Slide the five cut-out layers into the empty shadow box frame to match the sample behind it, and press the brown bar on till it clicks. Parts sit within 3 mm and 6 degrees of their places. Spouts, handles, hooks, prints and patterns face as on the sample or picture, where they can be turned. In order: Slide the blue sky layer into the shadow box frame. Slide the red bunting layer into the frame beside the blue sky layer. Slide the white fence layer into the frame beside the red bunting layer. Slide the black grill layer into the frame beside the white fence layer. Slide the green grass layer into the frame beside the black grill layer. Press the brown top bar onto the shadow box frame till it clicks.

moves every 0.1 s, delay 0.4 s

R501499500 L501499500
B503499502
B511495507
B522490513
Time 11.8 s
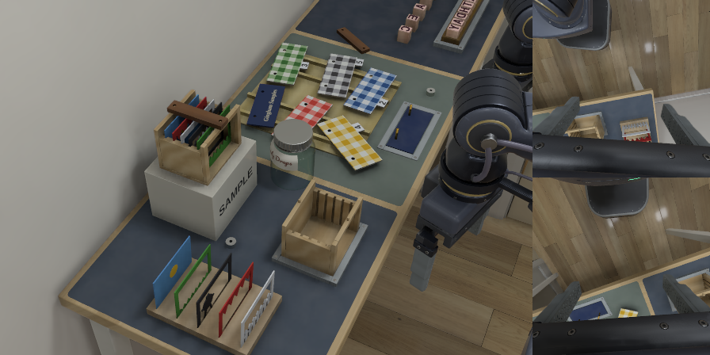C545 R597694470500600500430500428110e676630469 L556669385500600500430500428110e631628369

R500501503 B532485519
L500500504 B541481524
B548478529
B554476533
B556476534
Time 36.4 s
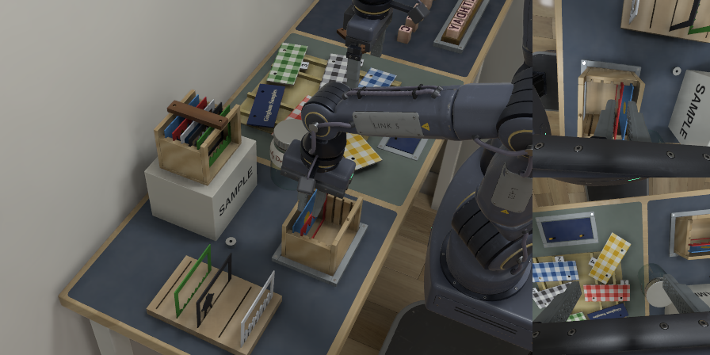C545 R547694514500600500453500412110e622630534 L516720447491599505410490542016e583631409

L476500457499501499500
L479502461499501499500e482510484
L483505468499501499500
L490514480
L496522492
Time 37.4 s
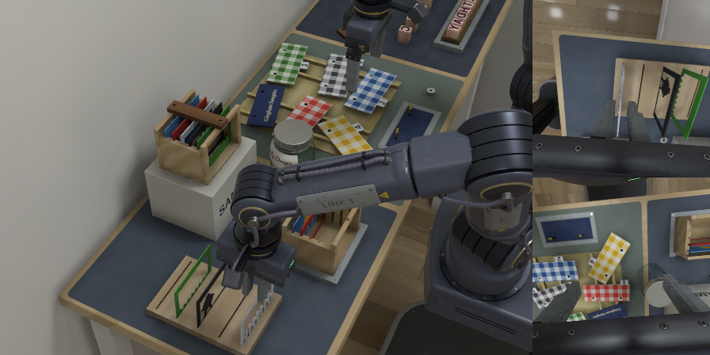C545 R547694513500600500453500412110e622630534 L495727411496600503411496546016e569638398

hold
hold
hold
hold
L502499500500500500484
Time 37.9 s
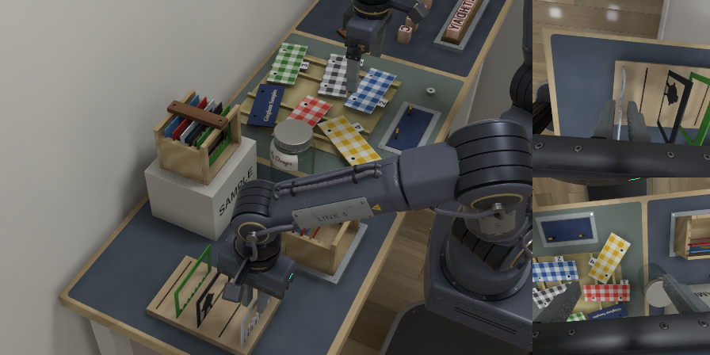C545 R547694513500600500453500412110e622630534 L495733411496600503411495546016e567640397

hold
hold
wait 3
L501496500
L501491500
L502482501
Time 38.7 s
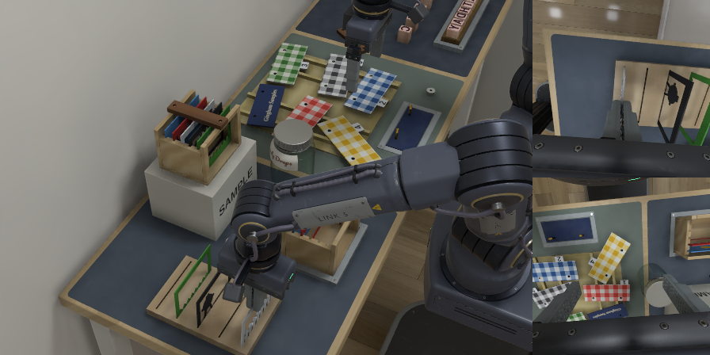C545 R547694513500600500453500412110e622630534 L495733411496600503411495546002e567640397

L502472501500500499500
L502461501
L503453502501500499500
L508453510501500499500
L515459522500500498500
L522473533500500498500
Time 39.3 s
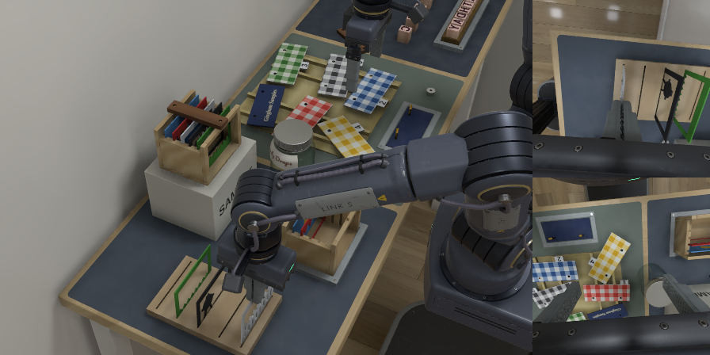C545 R547694513500600500453500412110e622630534 L495726411497600502411496546002e570638399

L528486541501500498500
L530496544
L530499544501501498500
L530499544
L529499542501500499500
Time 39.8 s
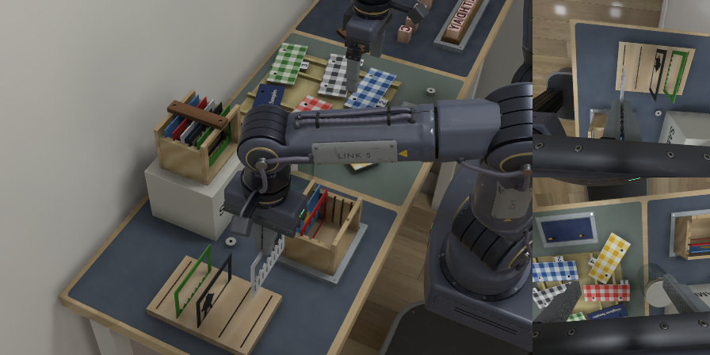C545 R547694513500600500453500412110e622630534 L502704422499600503411498546002e580632407

L525500537501500499500e507498505
L521502530
L515507522501500499500
L511514516
L507517509
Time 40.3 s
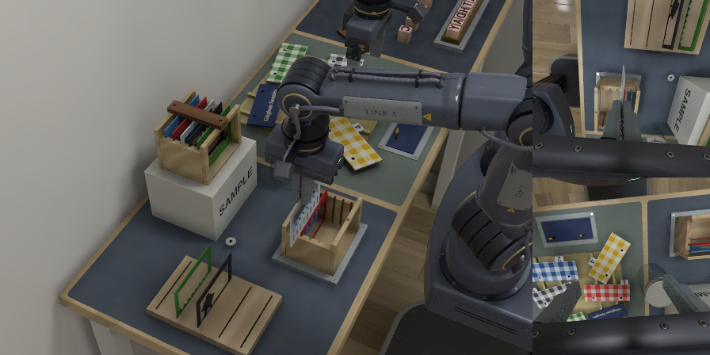C545 R547694513500600500453500412110e622630534 L516703444502600504412499547002e586630410

L504514504
L503509501
hold
hold
hold
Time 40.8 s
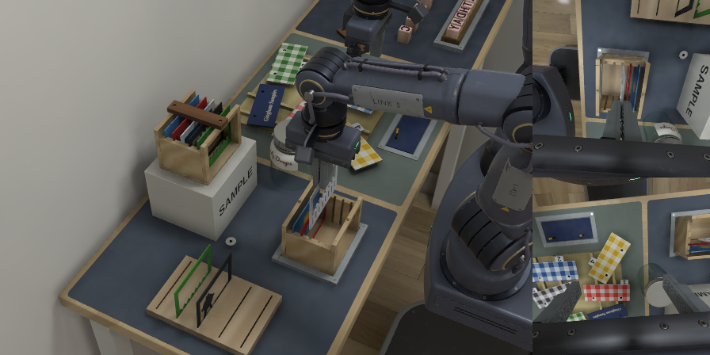C545 R547694514500600500453500412110e622630534 L524710455503600505412500547002e584631409

L501502500500499500505
L501506500
L501508500
L501508500
L501506499499500500500
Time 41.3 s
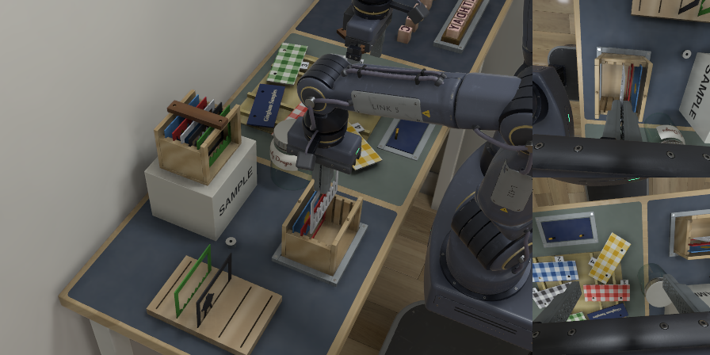C545 R547694513500600500453500412110e622630534 L524712455503600505411500547002e584631409

L501503499
L501502501498500501500
L502502502497500502500
L502501502498500502500
hold
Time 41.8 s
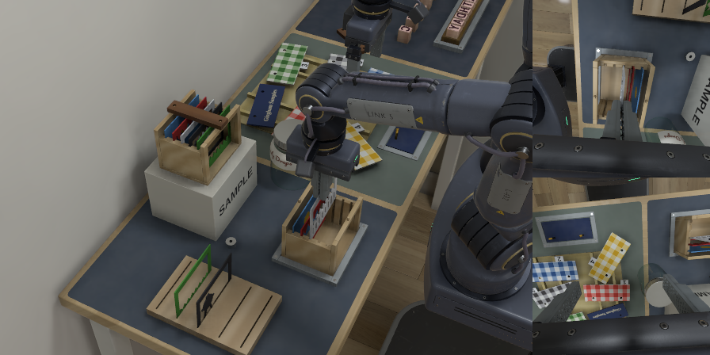C545 R547694513500600500453500412110e622630534 L524716455503600505411501546002e582632408

hold
hold
L502503500
L502508501499500500500
L502515501
L502520501499501500500
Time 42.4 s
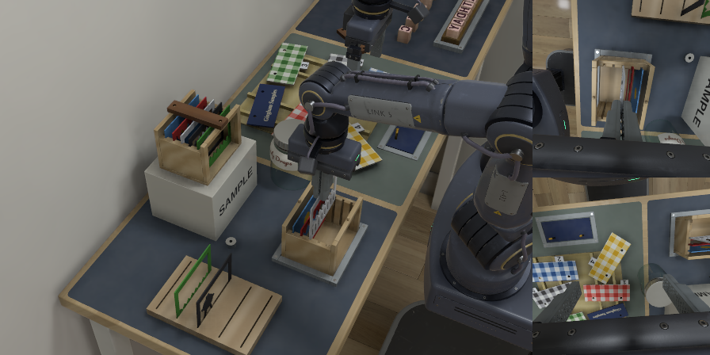C545 R547694513500600500453500412110e622630534 L524716456501600502411500546002e581632407

L502521500
L501520500
L501516500
L501511500
L502509500
